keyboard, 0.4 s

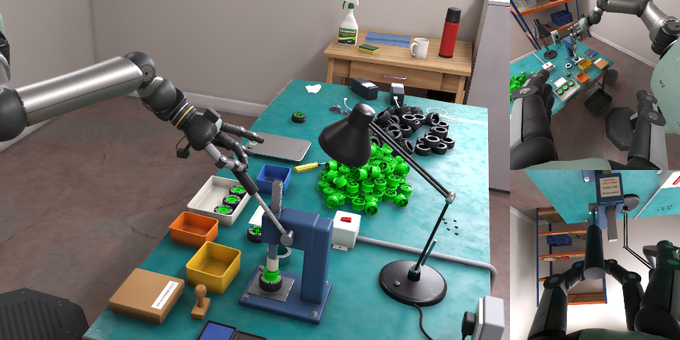R -5 620 1158, 79 56 -26, 31 -1 95, 0, tips 0 -9 144, 23 91 138, 0 5 144, -23 91 138. L -437 372 1770, 36 49 -79, -92 7 -38, 126, tips 0 76 145, 23 -74 147, 0 -74 147, -23 -74 147. Camera 987, 2 48 88, 100 -4 0

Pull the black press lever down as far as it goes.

R> a41 f41 w14 k1 l3 thumb 0 -3 1 index 0 5 -3 middle 0 3 2 ring 0 5 -3
